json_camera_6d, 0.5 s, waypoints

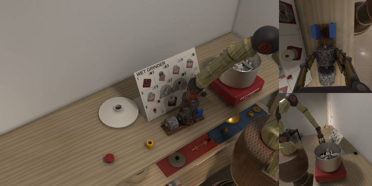R 257 128 1678, -7 59 80, 47 73 -50, 70. Base. Camera 1360, -1 -69 -73
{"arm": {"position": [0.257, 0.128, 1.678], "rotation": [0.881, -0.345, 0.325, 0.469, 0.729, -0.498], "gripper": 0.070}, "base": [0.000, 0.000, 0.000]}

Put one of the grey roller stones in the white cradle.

{"arm": {"position": [0.284, 0.040, 1.621], "rotation": [0.874, -0.335, 0.352, 0.475, 0.745, -0.468], "gripper": 0.061}, "base": [0.000, 0.000, 0.000]}
